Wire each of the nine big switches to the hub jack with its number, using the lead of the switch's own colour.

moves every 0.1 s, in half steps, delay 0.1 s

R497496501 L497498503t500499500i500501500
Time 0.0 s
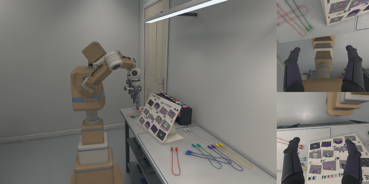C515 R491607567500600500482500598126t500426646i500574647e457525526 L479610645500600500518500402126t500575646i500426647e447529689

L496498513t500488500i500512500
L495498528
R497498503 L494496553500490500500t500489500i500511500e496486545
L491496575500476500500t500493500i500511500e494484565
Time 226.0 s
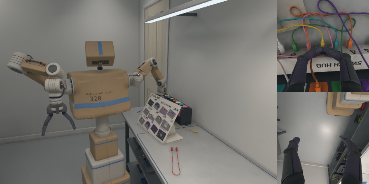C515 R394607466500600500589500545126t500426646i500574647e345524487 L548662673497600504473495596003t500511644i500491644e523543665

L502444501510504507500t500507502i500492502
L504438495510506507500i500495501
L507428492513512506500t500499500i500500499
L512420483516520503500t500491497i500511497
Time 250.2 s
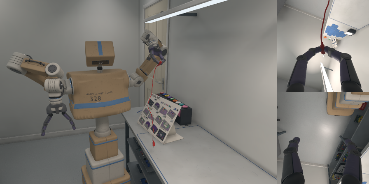C515 R393608466500600500589500546126t500426646i500574647e344524487 L524524510513553417586537537004t500510644i500490645e538512610

L495484503
L499494504
hold
hold
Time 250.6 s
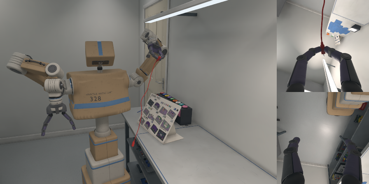C515 R393608466500600500589500546126t500426646i500574647e344524487 L523520510512549414586538533004t500510644i500490645e538512611

hold
hold
hold
hold
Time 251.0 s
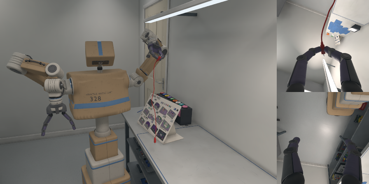C515 R393608466500600500589500546126t500426646i500574647e344524487 L523520510512549414586538533004t500510644i500490645e538513611

B496501502
Li500548458 B486504506
B473507510
B462509514
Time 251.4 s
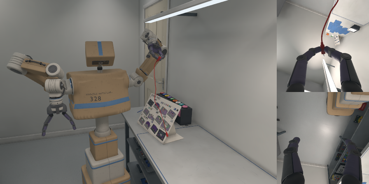C515 R394608467500600501589500546126t500426646i500574647e344524489 L523520512513549414586538534003t500510644i500490645e537513615

L498494514 B453511518
B445512522
B441513523
B440514523
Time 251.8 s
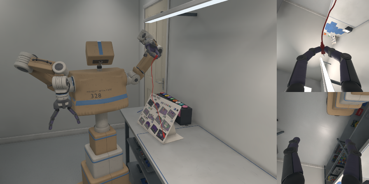C515 R394607487500600500586500551126t500426646i500574647e344524504 L521520539517549415584538539003t500510644i500490645e530512641

B441514523
B445513522
B452511519
B463509514
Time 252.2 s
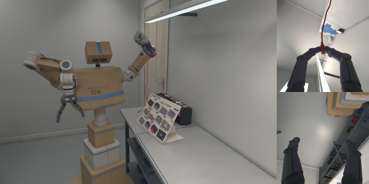C515 R394607511500600500582500557126t500426646i500574647e343524524 L517520572523549416581538544003t500510644i500490645e518512673

B473507510
B485504506
B493502503
B489504505
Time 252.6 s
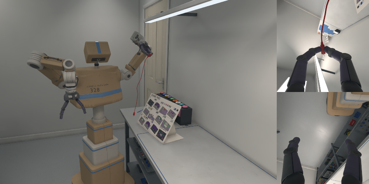C515 R393607522500600500580500560126t500426646i500574647e342524534 L514520587526549417580538547003t500510644i500490645e512512688

B479509509
B468514514
B457519518
B449522522
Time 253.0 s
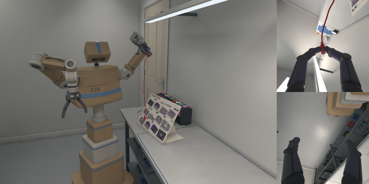C515 R394608530500600501579500562126t500426646i500574647e341524542 L513520597528549418578538549003t500510644i500490645e508513701

B445523524
B443524524
B443524524
B447522523
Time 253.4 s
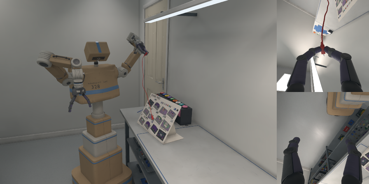C515 R395607555500600500574500567126t500426646i500574647e342524562 L509520631534549420575538555003t500510644i500490645e497512732

B454520520
B462517516
B471512513
B483507508
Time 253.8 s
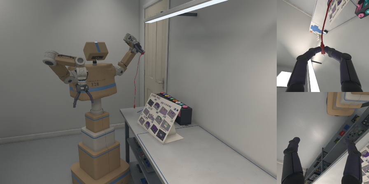C515 R395607577500600500570500572126t500426646i500574647e342524580 L504520660539549422571538559003t500510644i500490645e486512759

hold
hold
hold
hold
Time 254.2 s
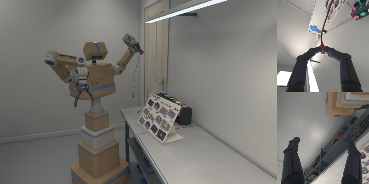C515 R395608581500600500569500573126t500426646i500574647e342524584 L503520665540549423570538560003t500510644i500490645e483512765

hold
hold
hold
hold
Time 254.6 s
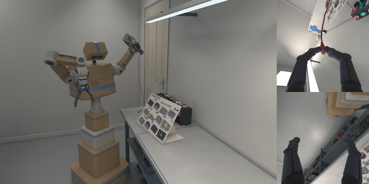C515 R395607581500600500569500573126t500426646i500574647e341524584 L502520666540549422570538560003t500510644i500490645e483512765

hold
hold
hold
hold
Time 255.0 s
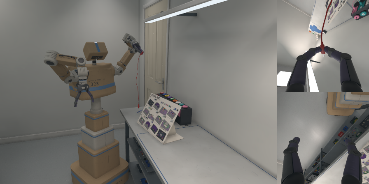C515 R395608581500600500569500573126t500426646i500574647e342524584 L503520665540549423570538560003t500510644i500490645e483512765

hold
L502512507502500501500
L506530514505498504500
L512552521509498505500
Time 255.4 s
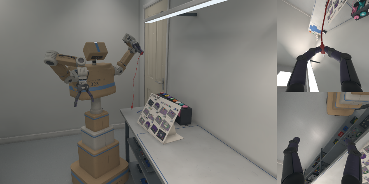C515 R395608581500600500569500573126t500426646i500574647e342524584 L503521666540550423570537560003t500510644i500490645e484513766

L518576529513496506500
L525594535516494509500
L525602535517490512500e523530514
L523602534519488512500e518524508
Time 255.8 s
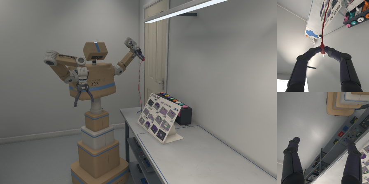C515 R395608581500600500569500573126t500426646i500574647e342524584 L507538671540558429566535566003t500510644i500490645e489519769

L523604534521486513500e521522500
L523602534521482513500e521518492
L521604534520480515500e519514485
L519602531520478517500
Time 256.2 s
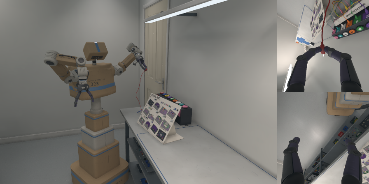C515 R395608581500600500569500573126t500426646i500574647e341524584 L513562679540571443555531577003t500510644i500490645e493524770

L521602534522478517500
L521602532520478517500
L519606531519478519500e517514478
L519606533517478520500e517516478
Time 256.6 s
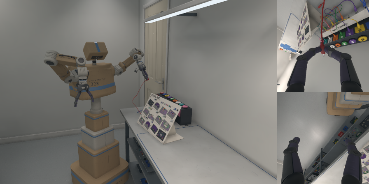C515 R395608581500600500569500573126t500426646i500574647e341524584 L518585686538584461538525589003t500510644i500490645e498529766

L519604531515478519500e524526476
L519602531514478521500e529536476
L518604531514478521500e531546476
L518606531512478521500
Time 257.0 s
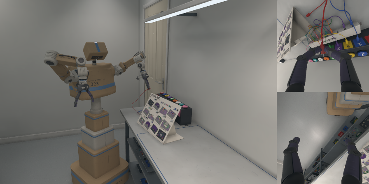C515 R395608581500600500569500573126t500426646i500574647e341524584 L522610694529593478519517597003t500510644i500490645e503534761

L516608528512478521500
L516608524510478520500
L512612521509478519500e526566471
L508614513507476519500e524576464
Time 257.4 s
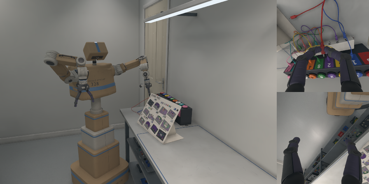C515 R395608581500600500569500573126t500426646i500574647e341524584 L526634700516598491500510600003t500510644i500490645e509546756

L504612508507476517500e520578464
L505600504506480514500e513568460
L507584504505484512500
L515556507502490507500
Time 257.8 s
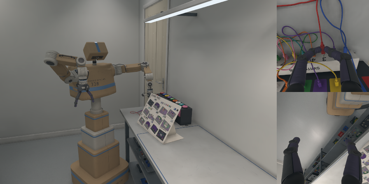C515 R395608581500600500569500573126t500426646i500574647e341524584 L527659702503600499482502598003t500510644i500490645e514562748

L520526509
L513504504
L503498503
L498496499500498500500
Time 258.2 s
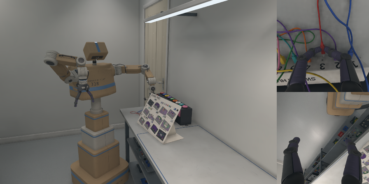C515 R395608581500600500569500573126t500426646i500574647e341524584 L531668703500600500477500597003t500510644i500490645e514567745

L498496499
hold
hold
L502496501
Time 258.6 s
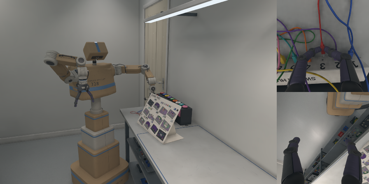C515 R395608581500600500569500573126t500426646i500574647e341524584 L531667703500600500476500597003t500510644i500490645e514567745

L506496500
L509496499
L509498499
L509498499t500466477i500548457
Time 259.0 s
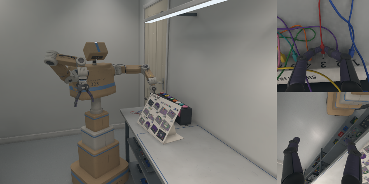C515 R395608581500600500569500573126t500426646i500574647e341524584 L533667703500600500476500597003t500510644i500490645e514567744

L510496501
L509496505
L507496504
L507496504t500465475i500548458
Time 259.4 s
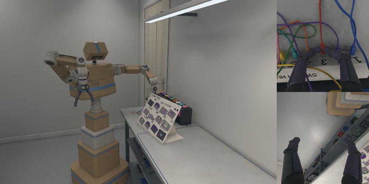C515 R395608581500600500569500573126t500426646i500574647e341524584 L535667703500600500476500597003t500510644i500490645e514567743

L509496505
L510496507501500498500
L515498507
L515498507
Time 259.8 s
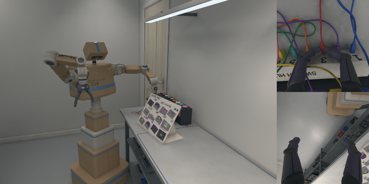C515 R395608581500600500569500573126t500426646i500574647e341524584 L537667704500600500477500597003t500510644i500490645e514567743

L517496507
L518498508
L522498509
L526498510
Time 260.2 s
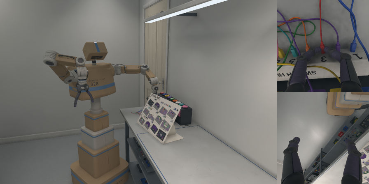C515 R394608580500600500569500573126t500426646i500574647e341524584 L538667704499600500477500597004t500510644i500490645e514567742

L526498510
hold
Lt500470478i500544461
hold
hold
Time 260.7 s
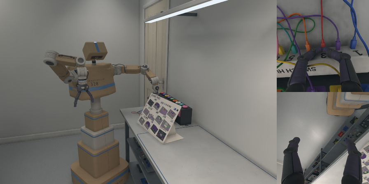C515 R394608581500600500569500573126t500426646i500574647e342524584 L540666704499600500477500597000t500507642i500493644e514567742

L510504507t500472481i500542465
L506502506t500486493i500525485
L501490504t500504502i500500499
L493474502t500511504i500490503
L484462499t500513504i500488503
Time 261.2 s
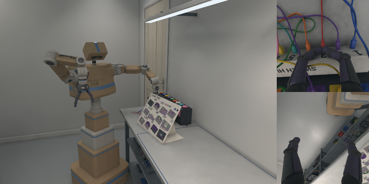C515 R395608581500600500569500573126t500426646i500574647e342524584 L540666704500600500476500597000t500507643i500493644e514567743

L476458497499502502500t500511503i500490503
L463456492503510505500t500503501i500496501
L450454486504522508500t500499499
L434454477505540510500t500498499
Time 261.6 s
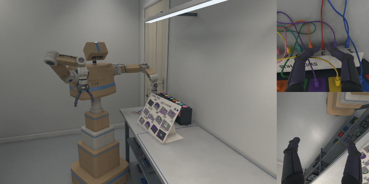C515 R395607581500600500569500573126t500426646i500574647e341524584 L535658703499600501479499598020t500520647i500483647e514562745

L424458468507558511500
L428466454508570509500
L437474442507576504500
L448484433504578501500
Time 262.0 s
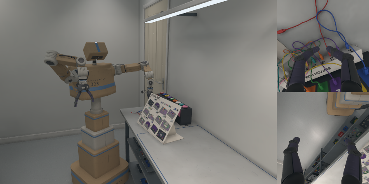C515 R395608581500600500569500573126t500426646i500574647e341524584 L520649696494600507520495598019t500518646i500483647e513556738

L457488425503582499500e476480411
L467494425497578497500e473482420
L472498422493576496500
L473506420490574497500
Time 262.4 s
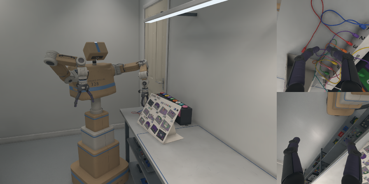C515 R395608581500600500569500573126t500426646i500574647e341524584 L511647680500599510572493569019t500518646i500483647e508552720

L474514423490566499500
L476524436490550499500
L480532452492536499500
L484530470496520501500
